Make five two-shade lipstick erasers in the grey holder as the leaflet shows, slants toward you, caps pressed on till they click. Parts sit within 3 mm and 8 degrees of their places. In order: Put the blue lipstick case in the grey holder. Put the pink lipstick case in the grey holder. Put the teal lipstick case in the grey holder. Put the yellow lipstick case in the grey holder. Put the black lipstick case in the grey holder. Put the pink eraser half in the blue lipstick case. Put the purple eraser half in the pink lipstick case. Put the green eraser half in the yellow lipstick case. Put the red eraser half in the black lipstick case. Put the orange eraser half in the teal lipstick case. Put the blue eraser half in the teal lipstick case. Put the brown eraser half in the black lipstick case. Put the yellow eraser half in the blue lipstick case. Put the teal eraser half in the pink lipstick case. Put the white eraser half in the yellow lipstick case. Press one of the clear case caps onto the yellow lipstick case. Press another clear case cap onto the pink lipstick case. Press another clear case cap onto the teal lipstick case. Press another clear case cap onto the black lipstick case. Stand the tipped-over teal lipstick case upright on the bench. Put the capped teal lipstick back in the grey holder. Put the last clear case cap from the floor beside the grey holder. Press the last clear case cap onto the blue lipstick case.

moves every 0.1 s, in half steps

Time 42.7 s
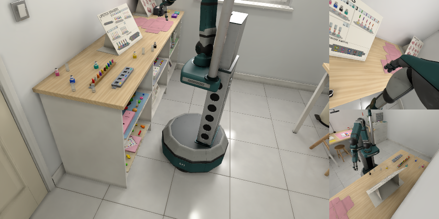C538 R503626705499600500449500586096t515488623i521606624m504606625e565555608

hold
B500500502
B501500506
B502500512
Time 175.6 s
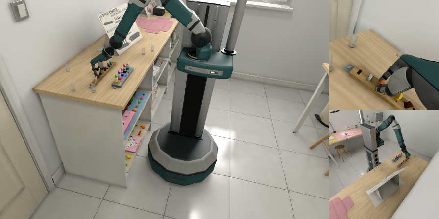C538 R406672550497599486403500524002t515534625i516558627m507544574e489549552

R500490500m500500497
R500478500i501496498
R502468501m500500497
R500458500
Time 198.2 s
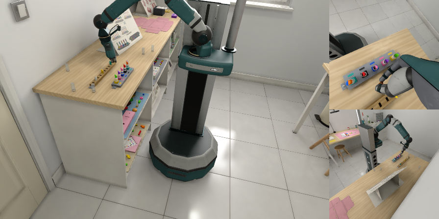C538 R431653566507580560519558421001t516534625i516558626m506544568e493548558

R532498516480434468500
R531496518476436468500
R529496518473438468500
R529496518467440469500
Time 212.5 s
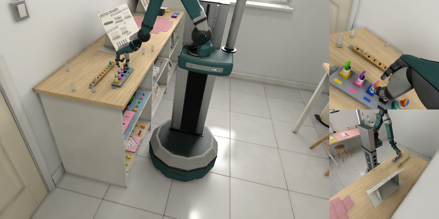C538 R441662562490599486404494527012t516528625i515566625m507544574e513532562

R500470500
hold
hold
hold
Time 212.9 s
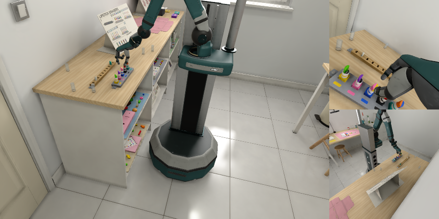C538 R442657562490599486404494527012t516528625i515566625m507544574e517530562

hold
B496500500
B484500500
B469500500
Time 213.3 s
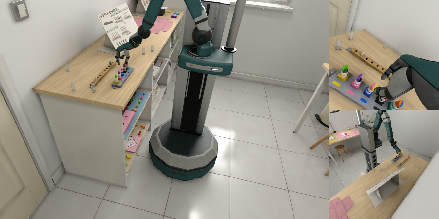C538 R442657563490599487404494527012t516528625i515566625m507544574e518530564

R501498506 B460500500
B463500500
B476500500
hold
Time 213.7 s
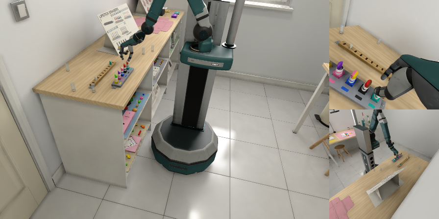C538 R446657579490599486404494527012t516528625i515566625m507544574e521530578

hold
hold
hold
R484498511501500498500
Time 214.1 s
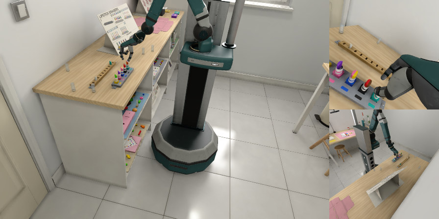C538 R446657579490599486404494527012t516528625i515566625m507544574e521530578

R462498518504500498500
R438498534506500494500
R420496546507500493500
R410496551507498493500
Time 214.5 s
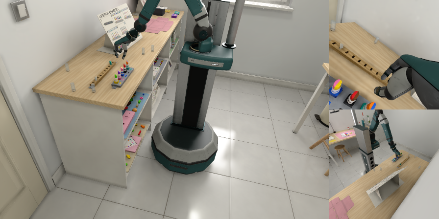C538 R434656585494599490404497527012t516528625i515566625m507544574e515533580

R410500551507498493500
R429516544506498494500
R449532531504498498500
R476542515
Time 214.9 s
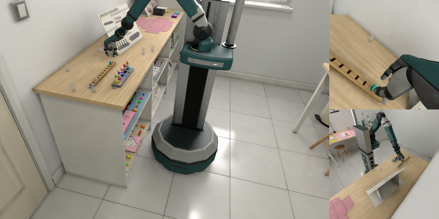C538 R418660594499600493403501525012t516528625i515566625m507544574e505541584

R494542506
R501526503
hold
hold
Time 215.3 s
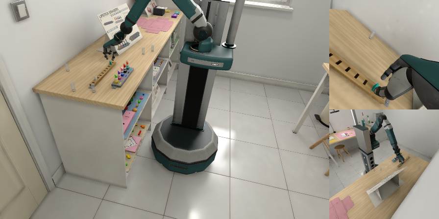C538 R417665595499600494403500525012t516528625i515566625m507544574e501544585

hold
R501514498503498499500
R501528498503496499500
R500532500
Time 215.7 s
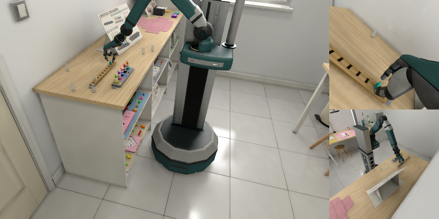C538 R417669594499600495403500523012t516528625i515566625m507544574e500546585

R500528500
R500516500
hold
hold
Rt500506500i500495500
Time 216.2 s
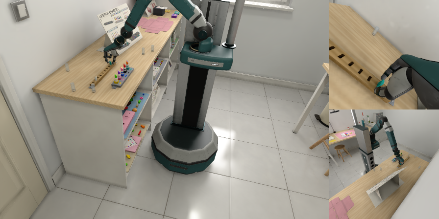C538 R417672595499600495403500523012t516528625i515566625m507544574e497548585

hold
hold
Rt499506500i500495500
Rt499505500i500495500
